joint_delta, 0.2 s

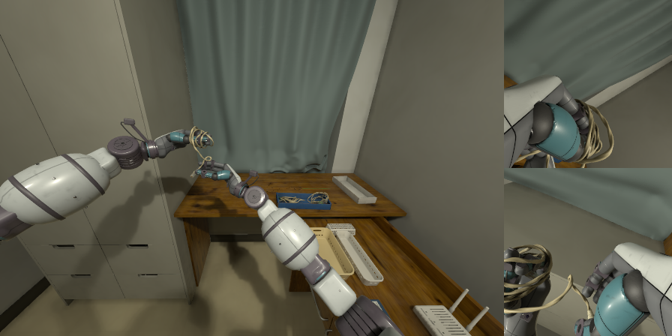R joints 62 11 -39 89 86 -20 53, 795 203 505, -11 96 24, 99 10 5, 36, tips 22 30 153, 30 86 154, 6 86 154. L joints 86 57 -56 94 141 -30 33, 789 172 628, -9 -100 1, -100 9 -1, 0, tips 21 -54 152, 30 -65 156, 6 -56 152. Torso joints 520. Base. Head 0 23. Camera 179 0 770, 92 0 -39, 0 -100 0

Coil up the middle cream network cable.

R501498499499496501504497t500503500i500497500m500496500 L500500500500500500500501t504473488i499524490m500504498 B500500500 E500499
